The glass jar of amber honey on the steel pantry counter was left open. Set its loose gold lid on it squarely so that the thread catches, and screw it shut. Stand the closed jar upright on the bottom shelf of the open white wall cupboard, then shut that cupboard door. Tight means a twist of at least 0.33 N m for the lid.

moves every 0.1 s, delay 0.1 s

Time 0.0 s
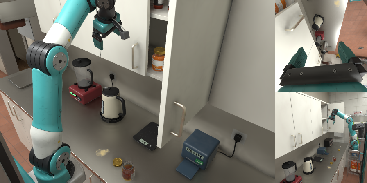C533 R470575462493590543440530426094e433566401

hold
R501500500500499498500
R502499501499497495500
R506499503498493487500
R511498506497487478500
R514498508495483472500
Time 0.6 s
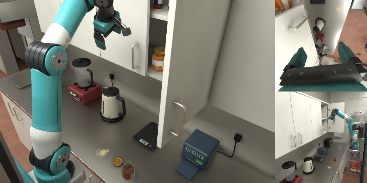C533 R473575463502591541450537421094e432566401

R517499509494481470500
R518501510493479470500
R518504511492477471500
R516507512491477472500
R515511511491479475500
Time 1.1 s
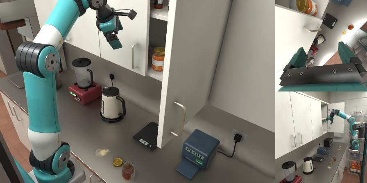C533 R482576468536586537506537407094e428565396

R513511509492482480500
R510510508494485485500
R507507505496490489500
R503504502498495494500
hold
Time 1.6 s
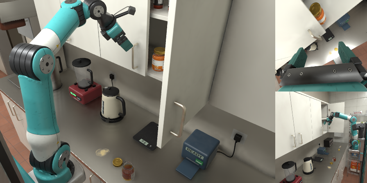C533 R487581472550577539540519410094e426564391

hold
hold
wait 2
R500505500498497499500
R499512499494493497500
R497528497487485494500
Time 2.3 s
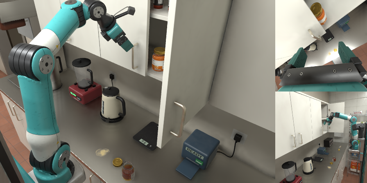C533 R487582473550577539543518411094e426564390

R496543496481477491500
R497556497479471489500
R498562498479469488500
R499563499481469488500
R499563501484470489500
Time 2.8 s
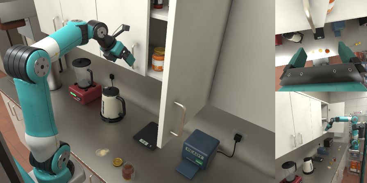C533 R486606471548580535576481438094e425564387

R498566501486470490500
R497565502487470491500
R496564501487469491500
R495564501488468492500
R495563500487467492500
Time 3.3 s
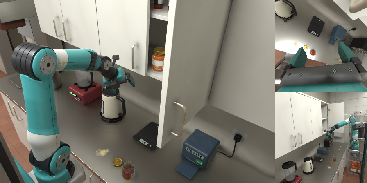C533 R485641472543582539589455496094e428564393

R495564499484465491500
R495559499483465492500
R496557498482464492500
R498553497482464493500
R498552496482463494500
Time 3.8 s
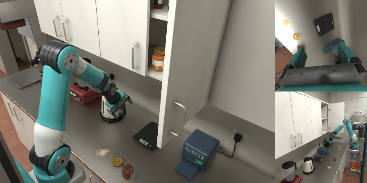C533 R482674471530588538563452561094e440570410

R498551495483462495500
R497550494483463496500
R497552493483462497500
R498553492484463498500
R497556490485462500500
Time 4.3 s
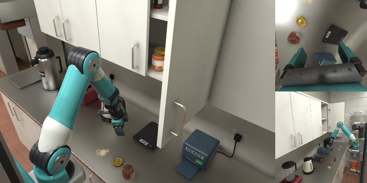C533 R481702469516596523502476597094e454584429

R496559489485462502500
R495556489487467503500
R495552490490474504500
R496543492493483503500
R498531494496491502500
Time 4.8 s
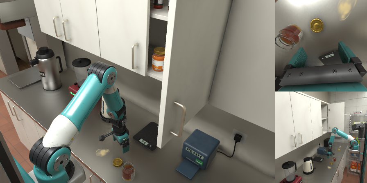C533 R479733463502600504443498582094e466607444

R498518497498496501500
R499508499
R499503500
hold
hold
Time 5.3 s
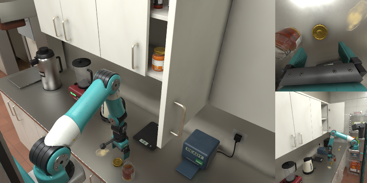C533 R478742462500600500436500577094e469616448

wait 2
R497505498500500500495
R494513495499500500485
R490526492
R489534491
R492533493
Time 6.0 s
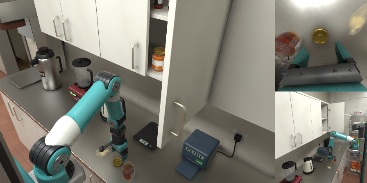C533 R475748460500600499436501577079e469621451

R496526496
R499516498
R500508500
hold
hold
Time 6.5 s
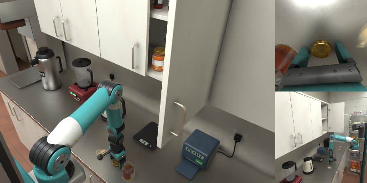C533 R473760458500600499436501577079e470632454

hold
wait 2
R500500500500500500460
R500500500500500500460
R500500500500500500460
R500500500500500500460
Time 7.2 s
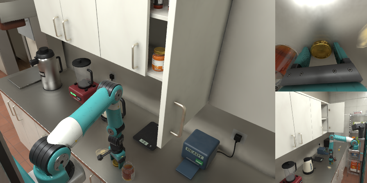C533 R473760458500600500436501577059e470632454

R500500500500500500490
R500500500500500500490
R500500500500500500490
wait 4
R500495500
R500487499501500501500
R501472498501501501500
R502459498500503500500
